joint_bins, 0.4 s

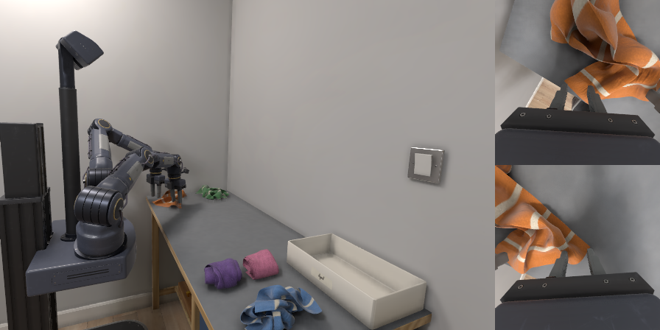R joints -64 90 -33 27 20 76 18, 421 351 803, 11 8 -99, 57 -82 0, 37. L joints 91 31 66 103 -53 62 25, 332 495 803, 0 0 -100, 50 -86 0, 38. Torso joints 410. Base. Camera 87 -1167 1231, 44 89 -14, 90 -44 4

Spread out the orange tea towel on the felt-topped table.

129 133 130 132 129 118 125 86 118 138 116 130 117 121 136 87 128 128 128 128
